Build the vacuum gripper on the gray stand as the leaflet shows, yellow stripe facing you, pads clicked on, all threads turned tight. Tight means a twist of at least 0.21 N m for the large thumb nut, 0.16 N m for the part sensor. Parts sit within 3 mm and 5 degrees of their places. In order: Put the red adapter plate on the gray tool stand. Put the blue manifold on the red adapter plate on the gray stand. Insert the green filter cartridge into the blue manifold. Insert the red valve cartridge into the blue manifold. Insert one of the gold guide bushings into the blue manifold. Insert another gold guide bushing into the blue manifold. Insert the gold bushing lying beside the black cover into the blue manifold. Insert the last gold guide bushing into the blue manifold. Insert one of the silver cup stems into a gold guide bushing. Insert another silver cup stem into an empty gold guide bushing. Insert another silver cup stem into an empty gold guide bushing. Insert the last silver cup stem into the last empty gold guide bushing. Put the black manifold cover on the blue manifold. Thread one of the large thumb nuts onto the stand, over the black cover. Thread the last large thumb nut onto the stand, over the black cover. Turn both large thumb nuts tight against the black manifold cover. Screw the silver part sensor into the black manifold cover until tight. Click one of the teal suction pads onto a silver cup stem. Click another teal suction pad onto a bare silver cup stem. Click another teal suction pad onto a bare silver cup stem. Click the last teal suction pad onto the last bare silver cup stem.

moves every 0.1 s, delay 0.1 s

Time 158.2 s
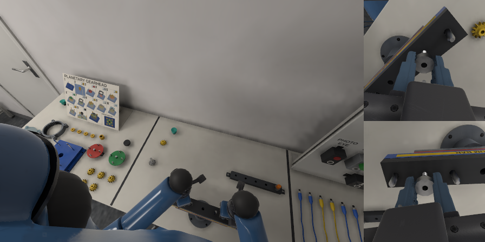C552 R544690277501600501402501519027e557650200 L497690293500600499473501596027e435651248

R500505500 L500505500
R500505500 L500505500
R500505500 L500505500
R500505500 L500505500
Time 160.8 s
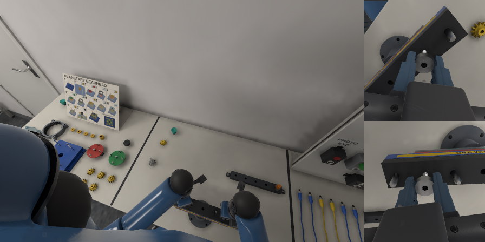C552 R545690276500600501402500519027e557650199 L497690293499600500473500596027e434651248

R500505500 L500506500
R500505500 L500505500
R500505500 L500504500
R500506500 L500505500
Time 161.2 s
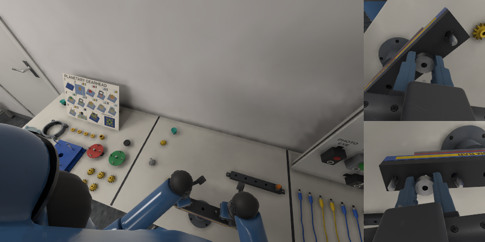C552 R545692277500600501402500519027e557650199 L497693293499600500473500596027e434651247

R500500500 L500499500
hold
hold
hold
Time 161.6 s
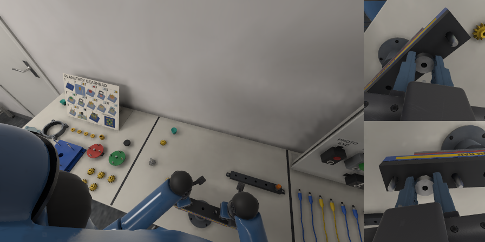C552 R545692276500600501402500519027e557650199 L497693293499600500473500596027e434651247

hold
hold
R500495500 L501495500
R500491500 L501489501
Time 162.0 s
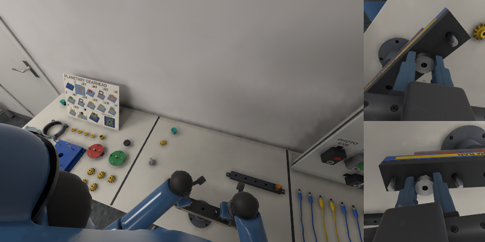C552 R545692277500600501402500519027e557650199 L497693293499600500473500596027e434651248

R500489500 L500488501
R500490500 L500489500
R499494500
L500498499
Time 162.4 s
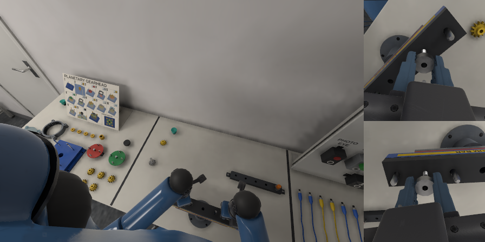C552 R545688277500600501402500519027e557650200 L497688293500600500473500596027e435652248

hold
hold
hold
R500502500 L499502500
R500504500 L499504500
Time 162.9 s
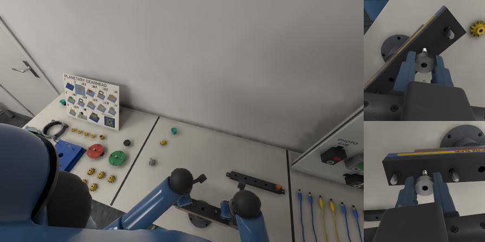C552 R544688277500600501402500519027e557650200 L497688293499600500473500596027e435652248

R499505500 L500505500
R499505500 L500505500
R500505500 L500505500
R500505500 L500505500
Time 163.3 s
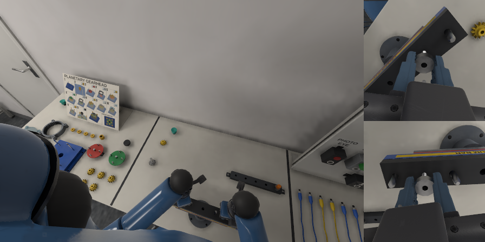C552 R544691277500600501402500519027e557650199 L497691293499600500473500596027e434651248

R500505500 L500505500
R500505500 L500505500
R500505500 L500505500
R500506500 L500505500
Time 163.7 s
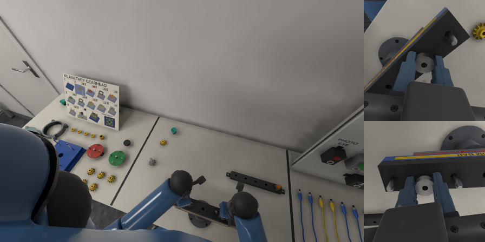C552 R544693277500600501402500519027e557650199 L497693293499600500473500596027e434651247

R500506500 L500505500
L500503500
R500501501
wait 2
R500501501500523500500 L500502500500523499500
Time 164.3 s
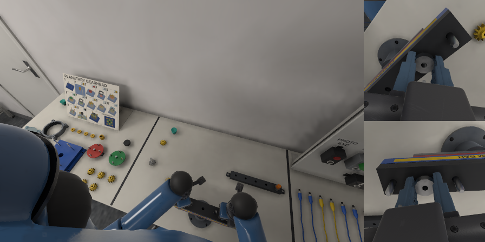C552 R544694277500600501402500519027e558650199 L497694293499600500473500596027e434651247

R500501501500546500500 L500502500500545499500
R500501501501553500500 L500502501500553500500
R500501501501553500500 L500502501500554500500
R501501501500553501500 L500502501500554500500
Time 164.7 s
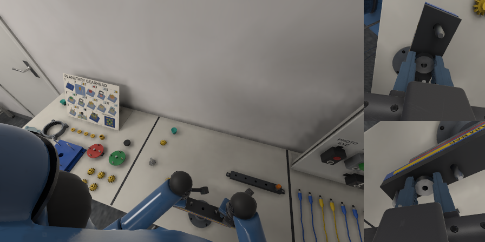C552 R544694277501600501433500574027e558650199 L497694293500600500537500593027e434651247

R501501501500553501500 L500502501500553500500
R501501500501554500500 L500502501500553500500
R501501500501554500500 L500502501500554500500
R501501499500554501500 L500502501500554500500
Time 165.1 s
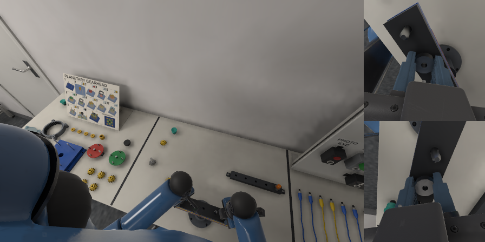C552 R544694277501600501509499600027e558650199 L497694293500600500593500537027e434651247

R501501499500553501500 L501502502500553500500
R501501499500553500500 L501502502500554500500
R501501498500554500500 L501502502500554500500
R501501498500554501500 L501502502500554500500
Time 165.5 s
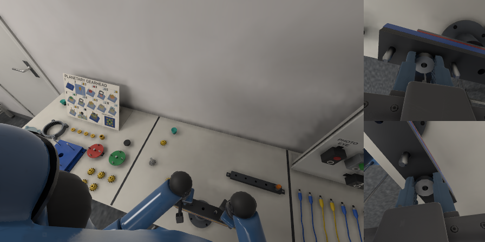C552 R544695277501600501578499562027e558650199 L497694293500600500590500457027e434651247

R500501498500553501500 L501502501500554500500
R500501498500553501500 L502502501500553500500
R500501498500554501500 L502502501500553499500
R499501498500554501500 L502502501500554499500
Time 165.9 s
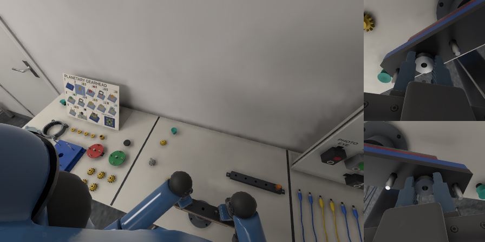C552 R545695277501600501599499485027e558650199 L497694292499600500531500405027e434651247

R499501498500553501500 L502502501500554499500
R499501498500553501500 L502502501500554499500
R498501498501553501500 L502502501500554499500
R498501498501553502500 L502502500500554499500
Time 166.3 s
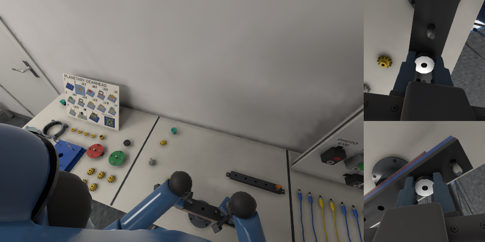C552 R545695277502600501556500417027e558650199 L497694293499600500451500413027e433651247

R498501498501554502500 L502502500499554499500
R498501499501554502500 L502502500499553499500
R498501499501553502500 L502502500500554499500
R498501500501553501500 L501502500500554499500
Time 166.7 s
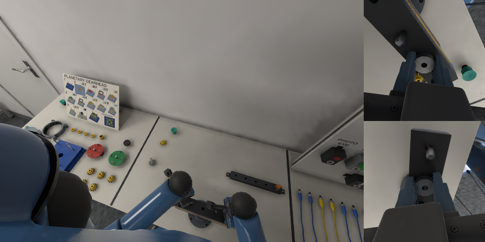C552 R545695277501600501478501402027e557650199 L497694293500600500403499476027e434651247

R498501500501553501512 L501502500500554500512
R498501500501553501500 L501502500500554500500
R498501500501550501500 L501502500499550499500
R499501501501531501500 L501502500499531499500
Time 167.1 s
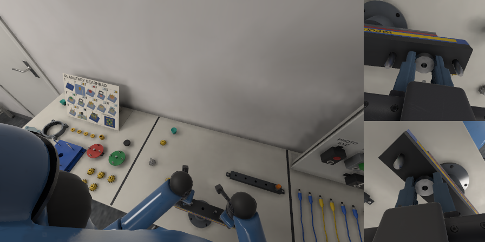C552 R545695277501600500414501448029e557650199 L497695293499600500416499554027e434651247

hold
R500500500500502500500 L500499500
L500499500500500500500
hold
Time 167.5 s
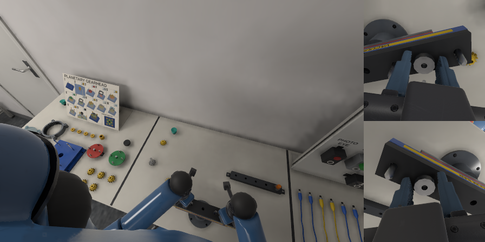C552 R544695277501600501406501465039e557650199 L497695293500600499427500568039e434651247

hold
R500499500500476500500 L500500500500477500500
R500499500500453500500 L500500500500454500500
R500500500500447500500 L500500500500447500500
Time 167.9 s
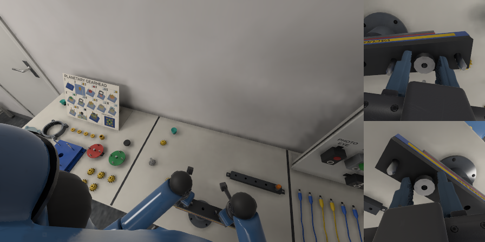C552 R544695277500600501424501435039e557650199 L497695293500600499408500539039e434651247

R500500500500446499500 L500499499500446500500
R500500500500446499500 L500499499500446501500
R500500500499446500500 L500500500500446501500
R500500500499446500500 L500500500500446500500
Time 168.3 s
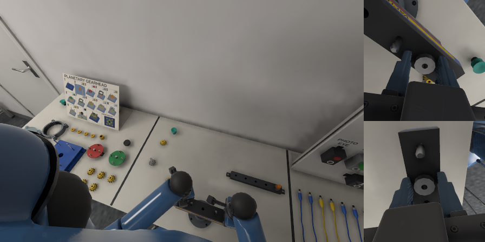C552 R544695277500600501498501400039e557650199 L497695293500600500409500458039e434651247

R500499500500446499500 L500500500500446500500
R500499500500446499500 L500500500500446500500
R500500500500446500500 L500500500500446500500
R500500500500446500500 L500499500500446500500
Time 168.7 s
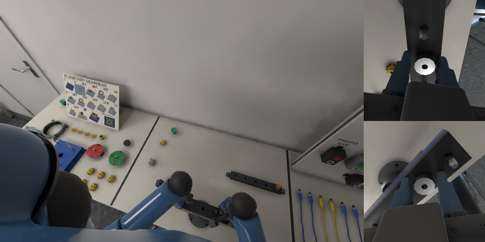C552 R544695277500600501573500431039e557650198 L497695293500600500470500405039e434651247

R500500500500446499500 L500499500500446501500
R500500500499446499500 L500500500500446501500
R500500500499446499500 L500500500500446500500
R500499500500446500500 L500500500500446500500
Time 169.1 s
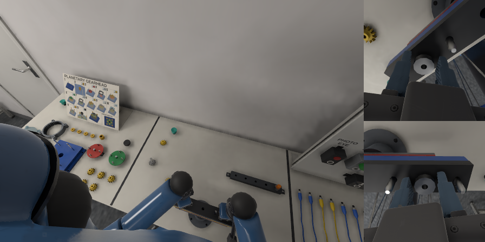C552 R544695277501600501600499508039e557650199 L497695293500600500551500414039e434651247

R500499500500446500500 L500500500500446500500
R500500500500446499500 L500499500500446500500
R500500500500446499500 L500499500500446500500
R500499499499446499500 L500500500500446500500
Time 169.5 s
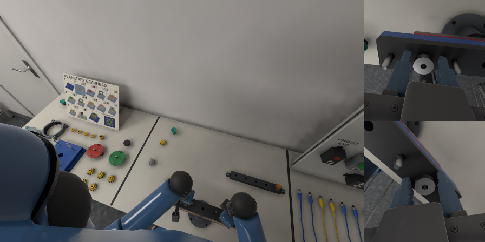C552 R544695277500600501561499580039e558650199 L497694293500600500598500480039e434651247

R500499500499446499500 L500500500500446500500
R500500501500446500500 L500500500500446500500
R500500500500446500500 L500499500500446500500
R500500499500446499500 L500499500500446500500
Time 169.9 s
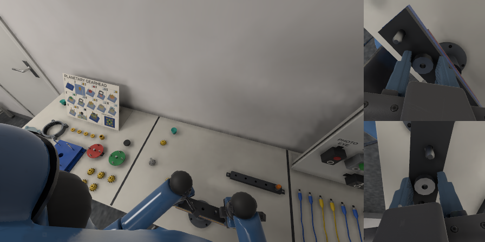C552 R544695277500600501481499598039e557650199 L497694293500600499580500560039e434651247

R500499500500446499500 L500500500500446500500
R500499500500446500500 L500500500500446500500
R500500500500446500478 L500500499500446500478
R500500500500446499500 L500499500500446501500
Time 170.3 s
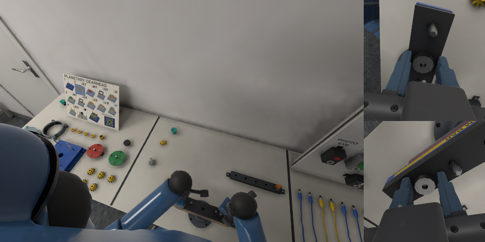C552 R544694277500600501415500552039e557650198 L497694293500600499509501600039e434651247

R500500500499450499500 L500499500500450501500
R500499500499469500500 L500500500500469500500
hold
hold
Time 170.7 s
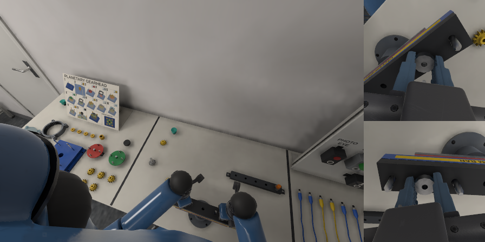C552 R544694277501600500400501506027e557650199 L497694293500600499462501592027e434651247

L500500500500500500500
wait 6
R500499500501523500500 L500500500500523500500
R500499500501546501500 L500500500500546500500
R500499500500553501500 L499500500500553500500
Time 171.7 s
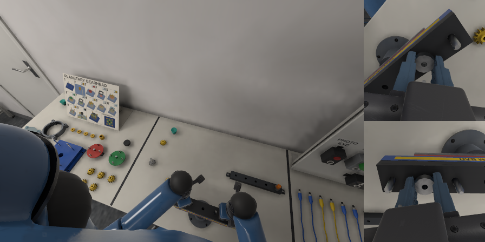C552 R544694277501600501405500531027e557650199 L497694293500600499486501599027e434651247

R500499500500554500500 L499500501500554499500
R500499500501554500500 L499500501500554499500
R500499500501554501500 L500500501500554500500
R500499500501554501500 L500500501500554500500
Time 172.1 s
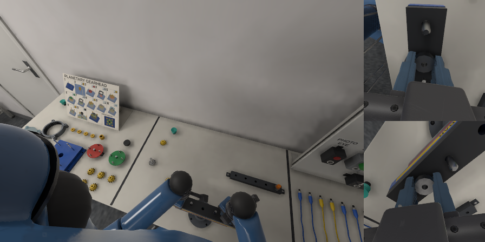C552 R544694277501600501459500591027e557650199 L497694293500600499564501577027e434651247

R500499500500554501500 L500500502500554499500
R500499499500554501500 L500500502500554499500
R500499499501554501500 L500500502500554499500
R500499499501554501500 L501500502501554499500
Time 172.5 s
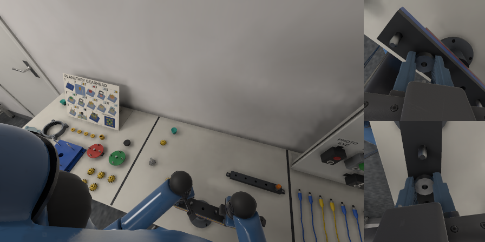C552 R544694277501600501540499592027e557650199 L497694292500600499600500505027e434651247

R500499499500554500500 L501500502501554499500
R500499499500554500500 L501500502500554499500
R500499499500554501500 L502500502500554499500
R500499499500554501500 L502500502500554499500
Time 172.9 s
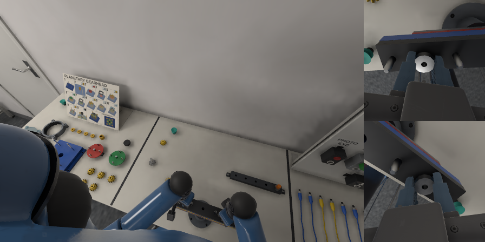C552 R544695277501600501595499532027e557650199 L497694292499600499570500429027e434651247

R500499499500554501500 L502500502500554499500
R499499499500554501500 L502500501500554499500
R499499499501554501500 L502500501500554499500
R499499499501554501500 L502500501499554499500
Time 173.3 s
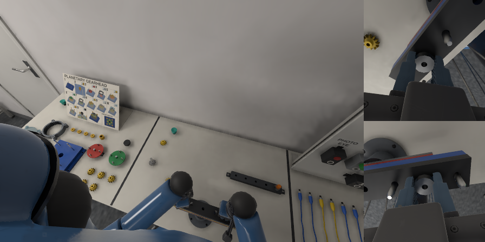C552 R545695277501600500587499451027e558650199 L497694293499600500494500400027e434651247

R499499499501554501500 L502500500499555499500
R499499499501554501500 L502500500499555499500
R499499499501554501500 L502500500499554499500
R499499499501554501500 L502500500499554499500
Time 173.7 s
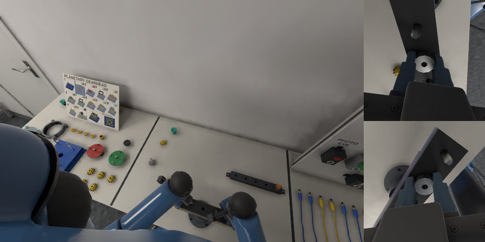C552 R545695277502600500522500403027e558650199 L497694293499600500422499438027e434651247

R499499499501554501500 L502500500499554499500
R499499500502554501500 L502500499500554499500
R499499500502554501512 L501500499500554499512
R499499500501554501500 L501500499499554499500
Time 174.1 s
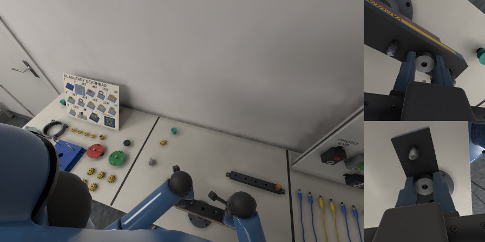C552 R545695276501600500442501418027e557650199 L497694293499600500401499516027e434651247

R499499500501551501500 L501500499499550499500
R499499500501531500500 L500500499500531499500
R499499500501510500500
R500500500 L500500500499501500500
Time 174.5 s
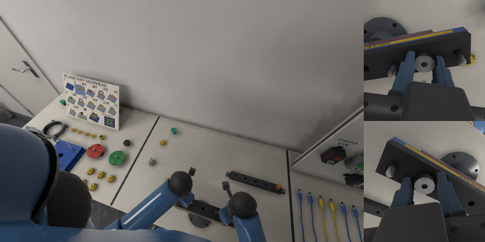C552 R544694277501600500407501464039e558650199 L497695293500600500427500568039e433651247

hold
L500500500500500500500
hold
hold
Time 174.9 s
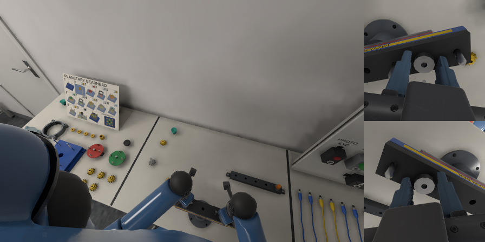C552 R544694277500600501407501464039e557650199 L497695293500600500427500568039e434651247

R500500499500477500500 L500500500500477500500
R500500500500454500500 L500500500500453500500
R500499500500447499500 L500500500500446500500
R500499500500446499500 L500499500500446500500
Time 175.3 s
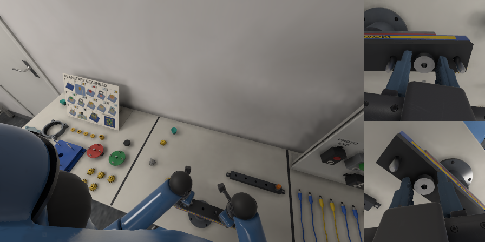C552 R544695277500600501432501427039e558650199 L497695293500600500404500529039e434651247

R500500500499445499500 L500499500500446500500
R500500500499446499500 L500500500500446500500
R500500500500446500500 L500500500500446501500
R500500500500446500500 L500500500500446501500
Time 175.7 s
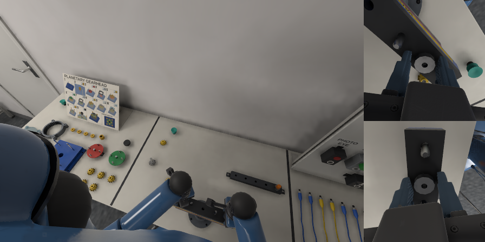C552 R544694277501600501509501400039e558650198 L497695293500600500414500448039e434651247

R500500500499446499500 L500500500500446500500
R500499500499446499500 L500500500500446500500
R500499500500446500500 L500500500500446500500
R500500500500446500500 L500500500500446500500
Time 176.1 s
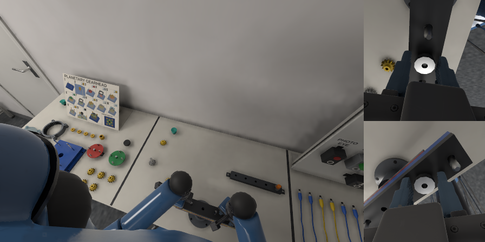C552 R544694277501600501580500440039e558650199 L497695293500600500481500402039e434651247

R500500500500446499500 L500499500500446500500
R500500500499446499500 L500499500500446500500
R500500500499446499500 L500500500500446500500
R500500500500446500500 L500500500500446500500
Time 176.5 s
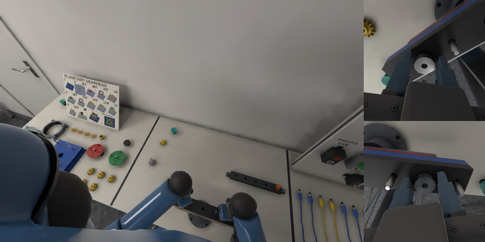C552 R544694277501600501598499519039e558650199 L497695293500600500560500420039e434651247

R500500500500446500500 L500500500500446500500
R500499500500446499500 L500500499500446500500
R500499500500446499500 L500500499500446500500
R500500500499446499500 L500500500500446500500
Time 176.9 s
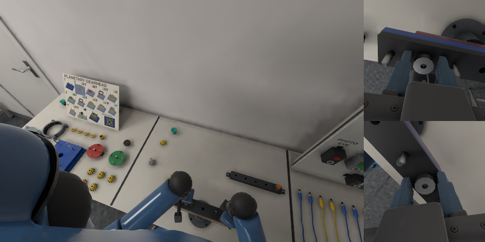C552 R544694277501600501552499586039e558650199 L497695293500600500600500491039e433651247

R500500500499446499500 L500499500500446500500
R500500500500446500500 L500499500500446500500
R500500500500446500500 L500500500500446500500
R500500500500446499500 L500500500500446500500
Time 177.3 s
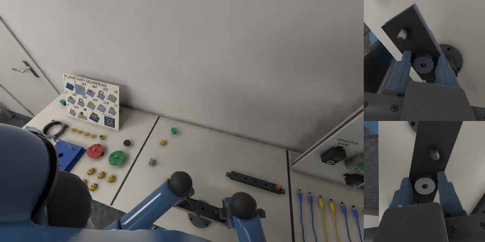C552 R544694277500600501471499596039e557650199 L497695293500600500573500568039e434651247

R500500500500446499500 L500500500500446500500
R500500499499446500478 L500500500500446500478
R500499499499446500500 L500500500500446500500
R500499500500450500500 L500500500500450500500
